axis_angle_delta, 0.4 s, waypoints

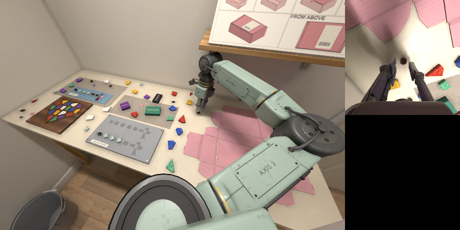R 665 -256 827, 0 0 -100, -60 80 0, 31. Base. Head -11 49. Camera 233 -15 1292, 65 -13 -75, -20 -98 0

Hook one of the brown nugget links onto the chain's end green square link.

position: 0.0 0.0 -0.5; rotation: 0.13 -0.26 -0.96 1.1
